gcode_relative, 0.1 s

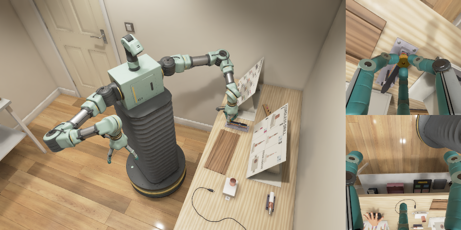R 343 -302 1067, 0 0 -100, 0 100 0, 142, tips 0 -82 147, 71 41 147, -71 41 147. L 409 445 857, 0 0 -100, -100 1 0, 19, tips 0 18 146, 16 -8 146, -15 -8 147. Base. Camera 1118 -439 2101, -58 36 -73, 59 81 -8

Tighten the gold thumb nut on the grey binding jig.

T2 G91 G1 X0.0 Y0.0 Z0.0 A0.0 B0.0 C0.0 S17.0
T2 M100 (thumb) 0.0 7.6 2.8
T2 M100 (index) 6.7 -6.2 3.2
T2 M100 (middle) -8.5 -4.8 3.4
